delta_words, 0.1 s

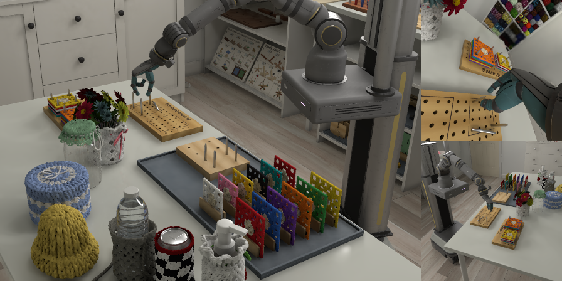R -206 730 1772, 0 100 0, -100 0 6, 10, tips 13 23 105, 13 55 105, 5 36 62. Base. Camera 828, 1 45 89, 100 -1 0

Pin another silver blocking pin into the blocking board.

R right 38 up 18 near 41 tipaway 0 open 1t500500500i500500500m500500500
